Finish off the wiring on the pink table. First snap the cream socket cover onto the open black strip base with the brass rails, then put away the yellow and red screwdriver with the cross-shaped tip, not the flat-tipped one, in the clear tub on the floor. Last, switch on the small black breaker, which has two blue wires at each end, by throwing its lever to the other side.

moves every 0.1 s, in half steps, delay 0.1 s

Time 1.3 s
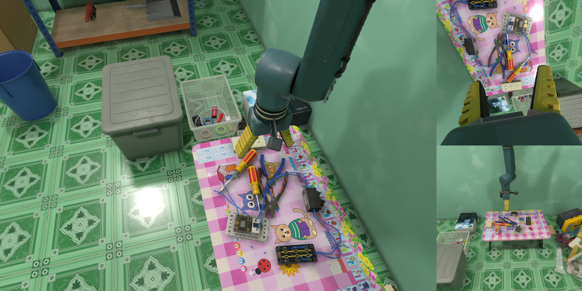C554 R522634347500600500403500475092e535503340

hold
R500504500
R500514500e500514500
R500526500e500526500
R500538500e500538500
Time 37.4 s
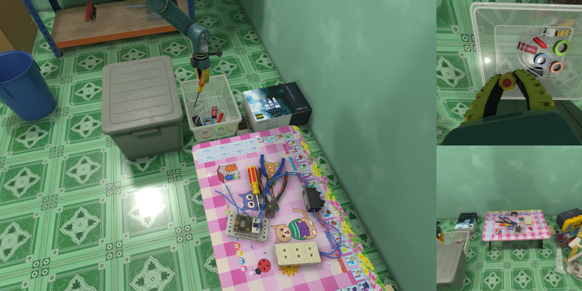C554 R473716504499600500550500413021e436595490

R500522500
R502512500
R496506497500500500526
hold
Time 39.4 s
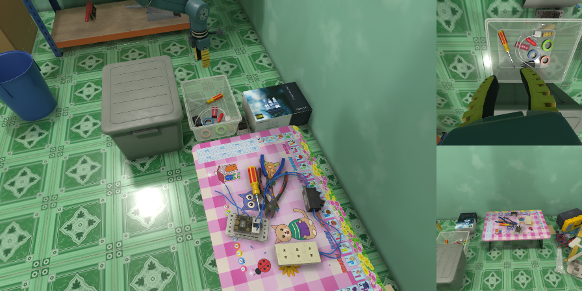C554 R475687504500600500547500412048e420588476

R593452497
R607472496498502500500
R612484493498502500500
R612490493498502500500
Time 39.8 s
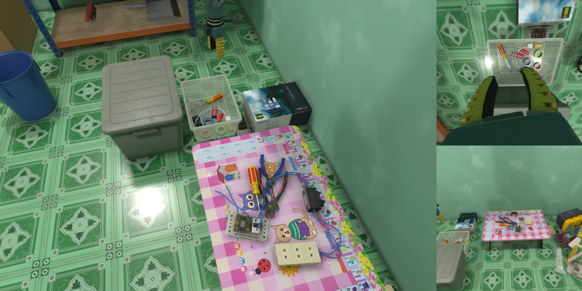C554 R493676503500600501545501411051e425591488

R611492495498504500500
R609492494
R602492492
R591494494498502500500
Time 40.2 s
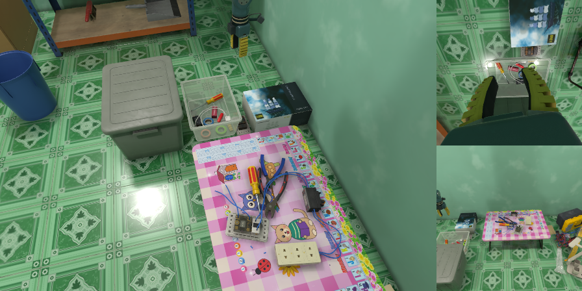C554 R517674502500600500543501410051e446593497

R566496497
R539496498500502498500
R515500497
hold
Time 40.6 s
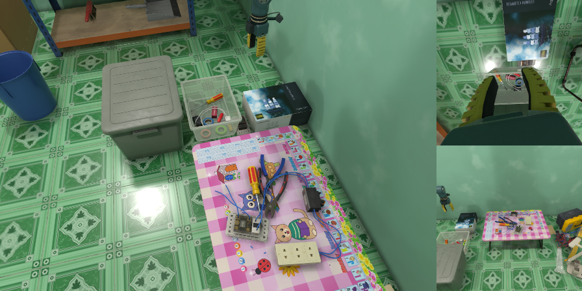C554 R532673501500600500542500409051e461591500

R500500500
hold
hold
hold
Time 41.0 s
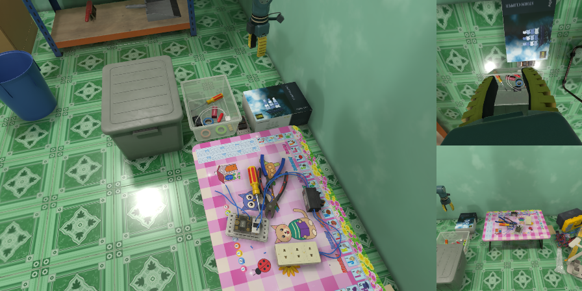C554 R532673500500600500542500409051e461591500

B502500500
B506500500
B513500500
B520499500
B527499500
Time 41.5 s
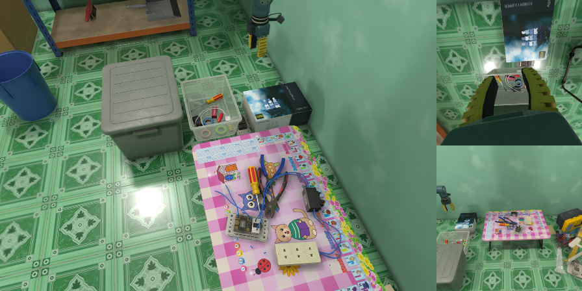C554 R533673498500600500542500409051e462591498

B533500500
B538499501
B544498501
B549499500
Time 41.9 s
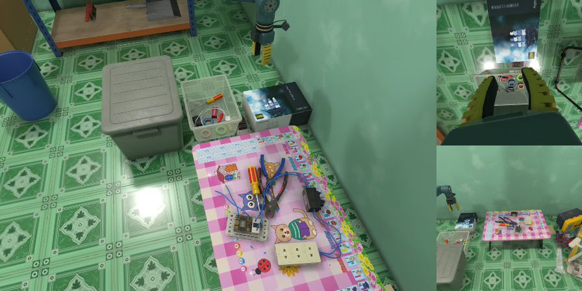C554 R536673485500600500542500409051e465591484

B554499500
B559498500
B563498501
B565499501
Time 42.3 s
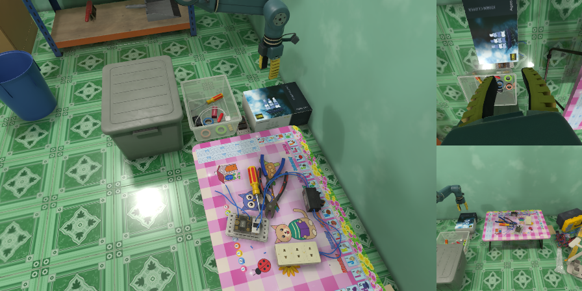C554 R542673462500600500542500409051e470591462

B568499500
B570498500
B572497501
B573498501
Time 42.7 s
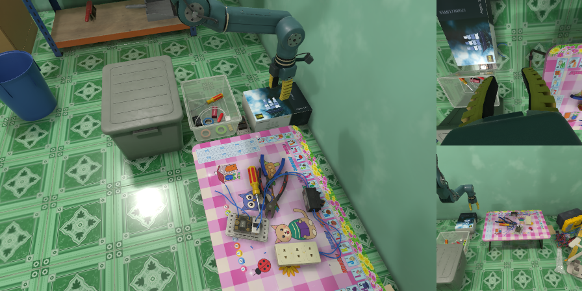C554 R549673434500600500542500409051e477591433

B573499500
B572498500
B571497501
B569498501
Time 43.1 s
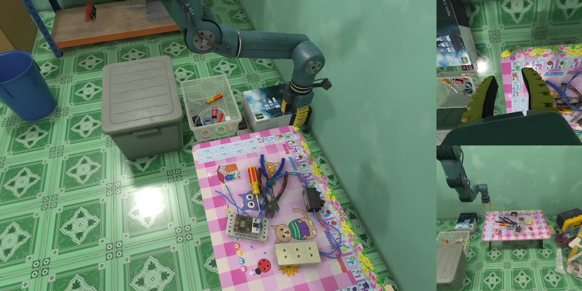C554 R557673403500600500542500409051e485591402

B567498500
B564498500
B561498501
B557498501
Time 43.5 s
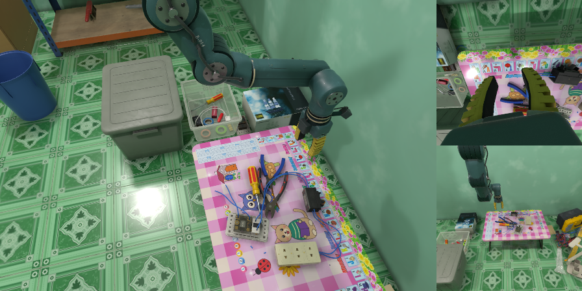C554 R563673374500600500542500409051e492591374

B552499500
B547499500
B542498500
B536499500
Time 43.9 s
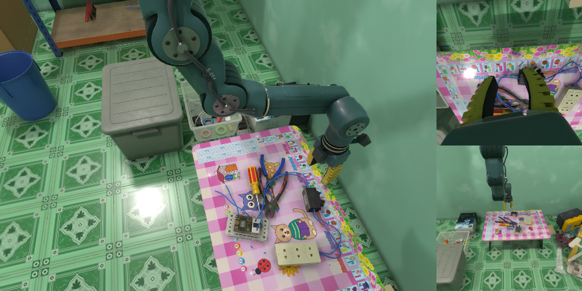C554 R569673352500600500543500410051e497591351

B530499500
B523499501
B517500501
B510500500
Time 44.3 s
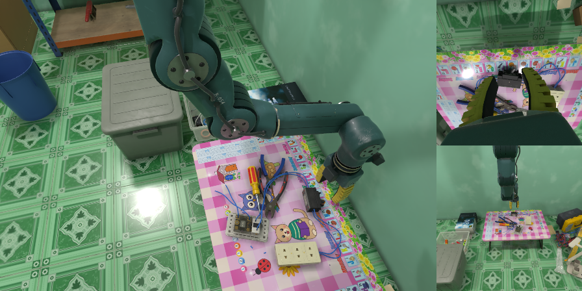C554 R572673338500600500543500410051e500591338

hold
hold
hold
hold
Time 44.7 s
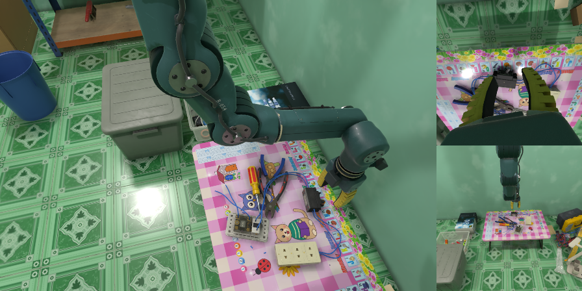C554 R572673336500600500543500410051e501591336

hold
hold
hold
R498508508
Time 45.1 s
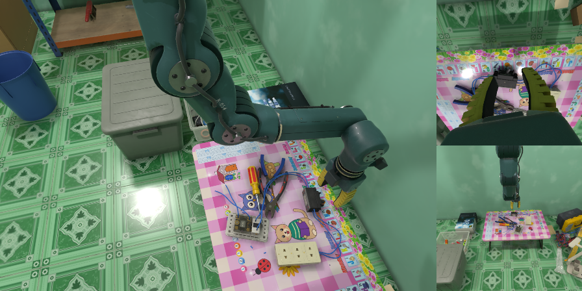C554 R572673336500600500543500410051e501591336

R497516514500502500500
R496526522500504500500
R495532525
R494536517500502500500
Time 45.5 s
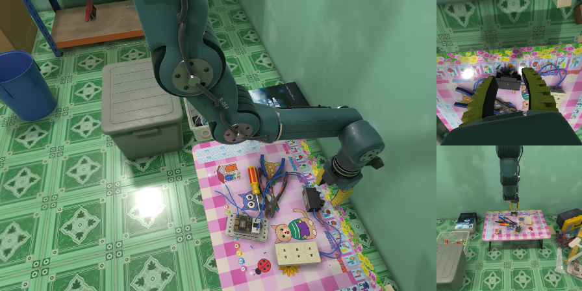C554 R571676339500600500541500409051e502591337

R499532506
R500532498
R500530498
R498526500
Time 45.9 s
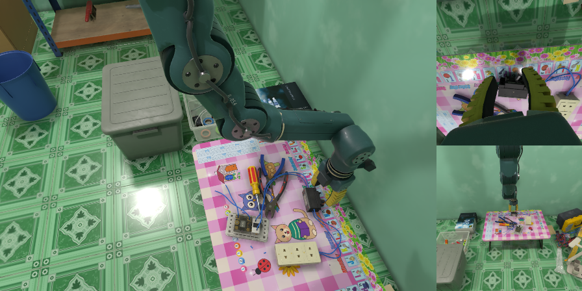C554 R571684341500600500541500409051e505591338

R498522500500500500496
R498512500
R498504500
R496502499500500500497
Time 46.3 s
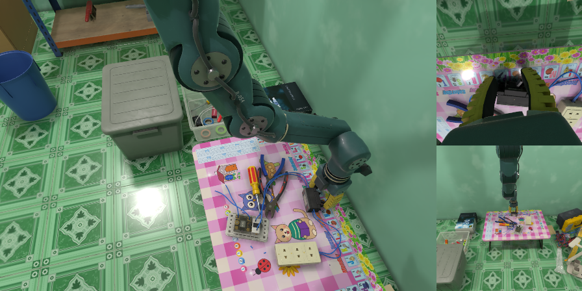C554 R571688341500600500541500409048e508590339

hold
R498500500500500500490
R498500500500500500490
R498500498500500500490
